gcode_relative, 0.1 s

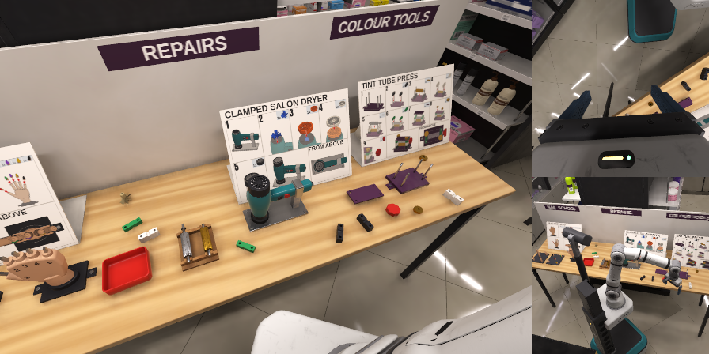R 351 -329 274, 0 0 -100, 0 100 0, 110. Base. Camera 0 170 669, 65 17 -74, 25 -97 0

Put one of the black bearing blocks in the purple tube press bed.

G91 G1 X2.4 Y6.8 Z-3.9 A0.0 B0.0 C-1.0 S70.0
M100 (base) 0.5 0.0 0.0
